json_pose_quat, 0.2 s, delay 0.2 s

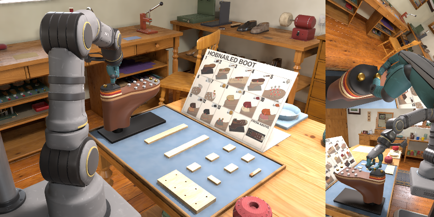R 388 348 213, 0 0 -100, 65 76 0, 3, tips 15 27 91, 16 49 91, 6 38 54. Base. Camera -140 -553 609, 58 69 -43, 76 -64 -1
{"arm": {"position": [0.388, 0.348, 0.213], "rotation": [0.001, 0.345, 0.939, 0.000], "gripper": 0.003, "thumb": [0.015, 0.027, 0.091], "index": [0.016, 0.049, 0.091], "middle": [0.006, 0.038, 0.054]}, "base": [0.000, 0.000, 0.000]}

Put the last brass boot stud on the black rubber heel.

{"arm": {"position": [0.388, 0.348, 0.209], "gripper": 0.005, "thumb": [0.014, 0.026, 0.090], "index": [0.015, 0.050, 0.091], "middle": [0.006, 0.037, 0.055]}}
